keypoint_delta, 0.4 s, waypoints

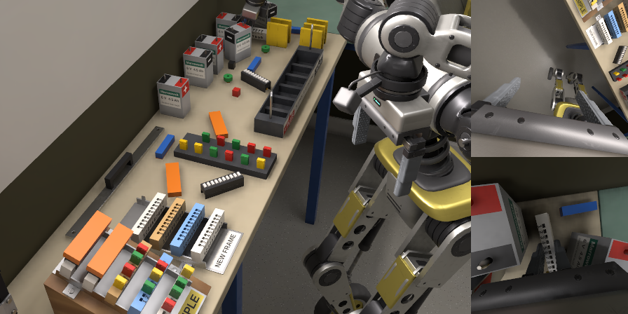R 43 837 1656, -12 95 27, 32 -22 92, 19. L 206 514 609, 0 100 0, -32 0 95, 110. Base. Camera 1735, 0 64 77, 100 0 0

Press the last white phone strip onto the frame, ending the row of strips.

R494399487504497515491506480 L500500500
